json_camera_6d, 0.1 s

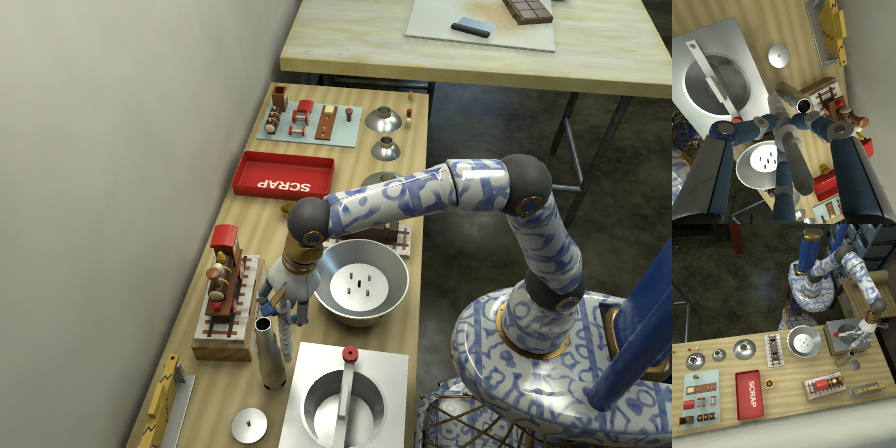R -96 163 993, -23 66 71, -52 -70 48, 20, tips 0 -18 146, 16 9 146, -15 9 146. Base. Camera 1212, -1 -67 -74
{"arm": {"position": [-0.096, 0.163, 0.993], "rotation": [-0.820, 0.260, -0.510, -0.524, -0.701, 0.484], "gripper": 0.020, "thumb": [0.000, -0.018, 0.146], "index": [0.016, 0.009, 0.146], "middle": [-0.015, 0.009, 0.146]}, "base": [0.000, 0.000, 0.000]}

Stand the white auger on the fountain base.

{"arm": {"position": [-0.059, 0.120, 1.022], "rotation": [-0.875, 0.205, -0.439, -0.434, -0.733, 0.523], "gripper": 0.005, "thumb": [0.000, 0.002, 0.135], "index": [-0.009, -0.006, 0.129], "middle": [0.010, -0.006, 0.129]}, "base": [0.000, 0.000, 0.000]}
